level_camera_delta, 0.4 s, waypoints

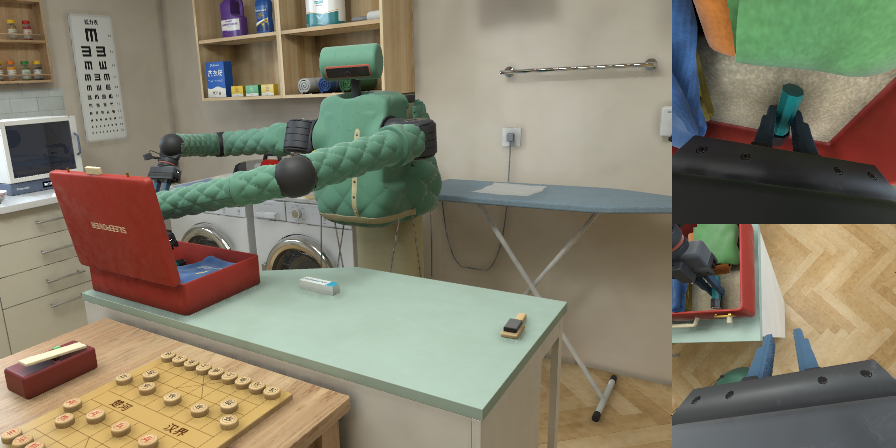R -648 376 2009, -21 86 -46, -90 0 43, 27. L -554 546 1754, 17 96 24, -82 0 57, 21. Base. Camera 1375, -1 24 97, 100 5 0

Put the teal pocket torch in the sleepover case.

R500500500 L501506500500500500492 B500500500
